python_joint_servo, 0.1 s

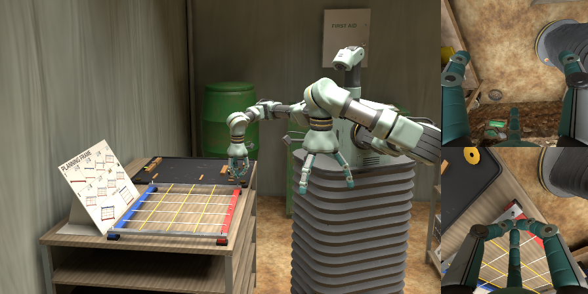R joints 59 80 -65 128 -132 107 109, 339 -388 97, 0 0 -100, 10 99 0, 7, tips 0 -11 146, 10 6 146, -10 6 146. L joints 119 72 -91 107 -132 148 -111, 383 416 328, 0 0 -100, 0 -100 0, 142, tips 0 82 147, 71 -41 147, -71 -41 147. Torso joints 356. Base. Camera 981 1462 743, -28 -92 -26, -95 30 -2
right.servo_j([1.028, 1.396, -1.132, 2.236, -2.301, 1.871, 1.899])
right.gripper.move(0.007)
right.move_thumb(0.000, -0.011, 0.146)
right.move_index(0.010, 0.006, 0.146)
right.move_middle(-0.010, 0.006, 0.146)
left.servo_j([2.082, 1.251, -1.585, 1.873, -2.308, 2.579, -1.934])
left.gripper.move(0.142)
left.move_thumb(0.000, 0.082, 0.147)
left.move_index(0.071, -0.041, 0.147)
left.move_middle(-0.071, -0.041, 0.147)
torso.move(0.356)
base.move(0.000, 0.000, 0.000)

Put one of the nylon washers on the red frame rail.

right.servo_j([1.000, 1.398, -1.142, 2.226, -2.306, 1.831, 1.908])
right.gripper.move(0.000)
right.move_thumb(0.000, -0.003, 0.142)
right.move_index(0.001, 0.000, 0.140)
right.move_middle(0.001, 0.000, 0.140)
